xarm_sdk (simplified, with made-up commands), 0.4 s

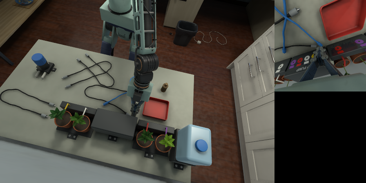R 579 328 60, 35 5 -93, -8 100 2, 0. Base. Camera 790 371 703, -45 -10 -89, -37 93 8
arm.set_servo_cartesian([578.8, 328.3, 59.7, 178.8, 20.9, -175.9])
arm.set_gripper_position(0)
base.move(0.0, 0.0, 0.0)

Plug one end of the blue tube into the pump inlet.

arm.set_servo_cartesian([601.8, 332.7, 61.2, 178.9, 20.9, -176.4])
